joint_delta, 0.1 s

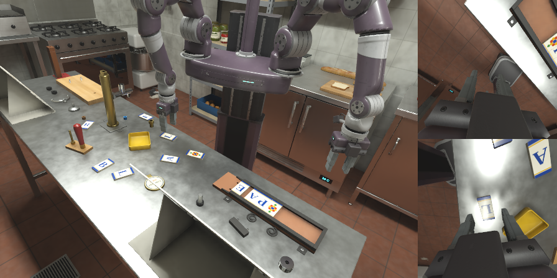R joints 19 26 66 108 -2 -19 -102, 216 -240 72, -1 2 -100, 100 -8 -1, 60. L joints 45 23 51 87 0 19 -30, 302 432 144, -1 0 -100, 25 -97 0, 43. Torso joints 914. Base. Camera 1039 241 639, -79 -27 -55, -37 93 6

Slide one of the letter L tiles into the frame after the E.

R514501503499517495462500 L500500500500499499502500 B500500500
